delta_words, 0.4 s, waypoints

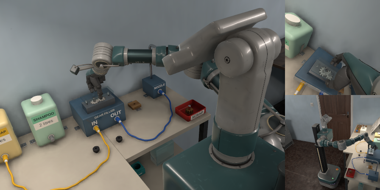R -227 531 871, 1 100 1, -54 -1 84, 51, tips 15 14 124, 24 80 125, 7 80 125, -11 42 56, -22 41 51. Base. Camera 1491, -4 54 84, 100 7 0

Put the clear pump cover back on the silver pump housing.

R down 10 near 1 tipaway 0 close 15t502521496i499488498m500491498r500500500l500500500 B500500500
